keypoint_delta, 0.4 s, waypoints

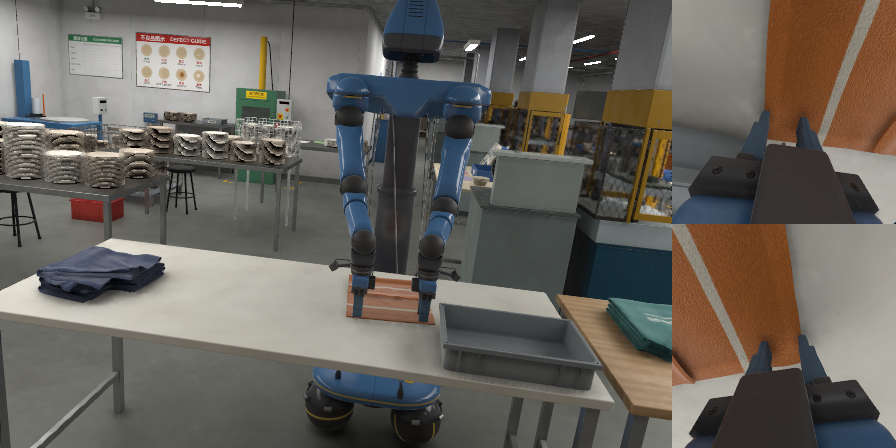R 121 671 1534, 0 100 0, -8 0 -100, 40. L 325 667 1528, 0 100 0, 8 0 100, 40. Base. Camera 687, 2 25 97, 100 -8 0

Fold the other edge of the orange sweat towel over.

R500504499500501495501501507 L500504500500499496501499506 B500500500
